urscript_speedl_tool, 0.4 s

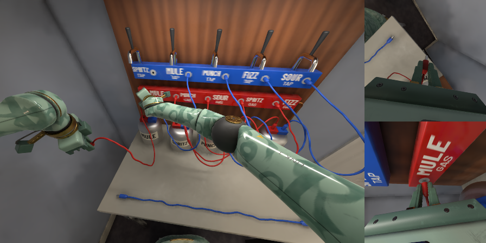R -195 347 551, -42 30 85, 50 87 -6, 15. L -339 371 260, -9 97 22, -52 -24 82, 14. Base. Camera 615, 0 69 72, 100 0 0

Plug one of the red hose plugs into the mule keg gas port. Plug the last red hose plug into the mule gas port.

speedl(in_tool([-0.001, 0.001, -0.003, 0.01, 0.01, -0.01]), a=5) # right
rq_move(255) # right
speedl(in_tool([0.000, 0.000, 0.000, 0.00, 0.00, 0.00]), a=5) # left
rq_move(255) # left
set_base([0.000, 0.000, 0.000])
